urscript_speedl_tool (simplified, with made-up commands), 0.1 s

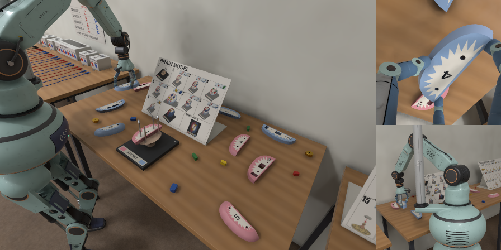R -326 522 1122, 7 100 -6, -70 10 70, 99, tips 0 -22 147, 65 39 146, -65 38 146. Base. Camera 598, 2 58 81, 100 -4 0

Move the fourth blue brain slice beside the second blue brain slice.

speedl(in_tool([0.195, 0.103, 0.040, 0.00, 0.00, 0.00]), a=5)
rq_move(103)
set_thumb([0.000, 0.000, 0.000])
set_index([0.000, 0.000, 0.000])
set_middle([0.000, 0.000, 0.000])
set_base([0.000, 0.000, 0.00])
